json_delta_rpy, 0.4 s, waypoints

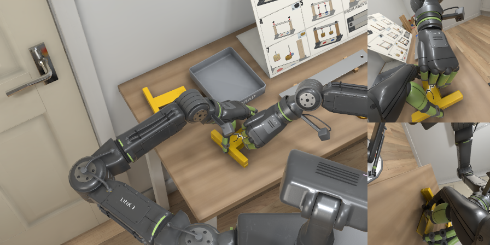R 412 93 826, 30 37 -88, -70 71 6, 0, tips 15 43 123, 16 57 125, 7 44 64, -10 43 56, -22 42 51. L 429 117 828, -15 -17 -97, -66 75 -3, 96, tips 18 13 123, 22 -109 123, 5 -105 126, -12 -102 122, -28 -101 104. Base. Camera -382 176 2139, 55 6 -84, 2 -100 -6

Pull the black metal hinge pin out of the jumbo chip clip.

{"right": {"position": {"x": -6.7, "y": -5.2, "z": 0.0}, "rotation": {"roll": -0.1, "pitch": 0.2, "yaw": 0.3}, "thumb": {"thumb_x": 3.0, "thumb_y": 18.3, "thumb_z": -7.9}, "index": {"index_x": 4.2, "index_y": -21.4, "index_z": -9.2}, "middle": {"middle_x": 0.0, "middle_y": 0.1, "middle_z": -0.4}, "ring": {"ring_x": -0.1, "ring_y": 0.1, "ring_z": -0.3}, "little": {"little_x": 0.6, "little_y": 0.0, "little_z": 0.4}}, "left": {"position": {"x": 1.9, "y": 2.3, "z": -1.3}, "rotation": {"roll": 0.2, "pitch": -0.2, "yaw": 0.1}, "grip": 0.94, "thumb": {"thumb_x": -2.9, "thumb_y": -47.4, "thumb_z": 1.0}, "index": {"index_x": -2.2, "index_y": 38.9, "index_z": 4.9}, "middle": {"middle_x": 0.4, "middle_y": 19.6, "middle_z": 0.7}, "little": {"little_x": 0.0, "little_y": 0.0, "little_z": 0.1}}, "base": {"forward": 0.0, "left": -0.2, "turn_left": 0.0}}
